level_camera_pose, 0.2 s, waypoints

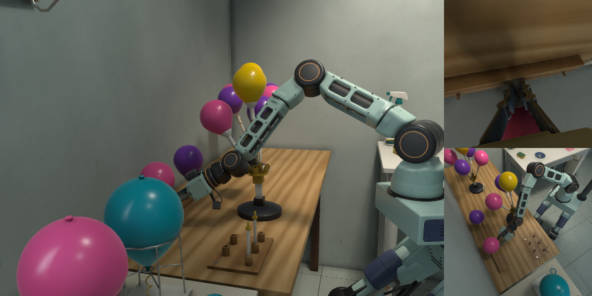R -207 465 1239, -85 51 8, -9 0 -100, 14. Base. Camera 517, -1 22 98, 100 3 0
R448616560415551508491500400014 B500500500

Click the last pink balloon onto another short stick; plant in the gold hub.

R448611560415551509490500401000
